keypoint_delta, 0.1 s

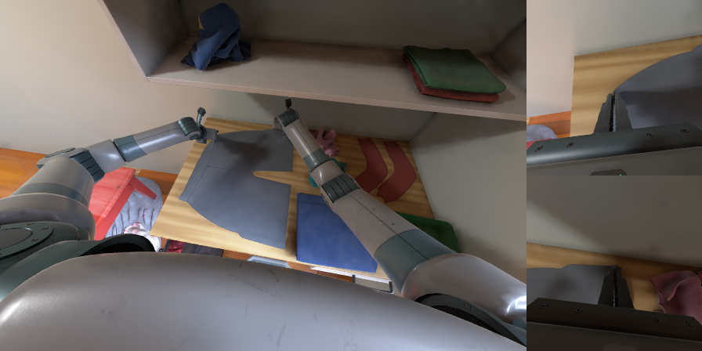R 127 669 699, 10 78 61, 99 0 -17, 4. L -255 679 658, 11 79 60, 98 0 -18, 6. Base. Head 10 58. Camera 1516, 0 85 53, 100 0 0

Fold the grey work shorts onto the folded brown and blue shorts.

R497483486505497503496497505 L498491492507495503498496505 B500500500
